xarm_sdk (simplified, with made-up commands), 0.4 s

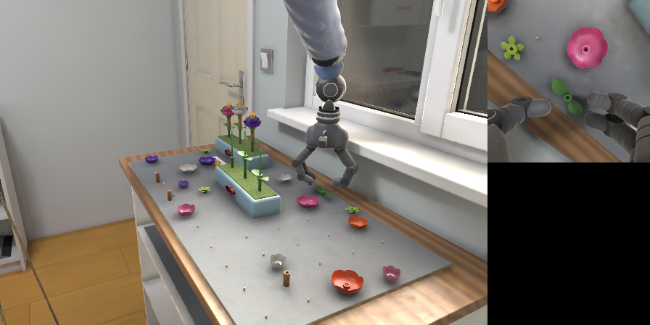R 913 -190 46, 1 0 -100, -63 78 0, 47, tips 0 -36 159, 15 34 160, -15 34 160. Base. Camera 261 -943 469, 44 83 -35, 88 -47 0
arm.set_servo_cartesian([913.2, -189.7, 45.7, -180.0, 0.5, -141.2])
arm.set_gripper_position(263)
arm.move_thumb(0.0, -35.7, 158.6)
arm.move_index(15.2, 33.9, 160.2)
arm.move_middle(-15.2, 34.0, 160.0)
base.move(0.0, 0.0, 0.0)

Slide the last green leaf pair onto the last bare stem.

arm.set_servo_cartesian([911.7, -188.6, 6.7, -180.0, 0.4, -141.1])
arm.set_gripper_position(261)
arm.move_thumb(0.0, -35.2, 158.6)
arm.move_index(15.2, 34.4, 160.1)
arm.move_middle(-15.2, 34.5, 159.9)
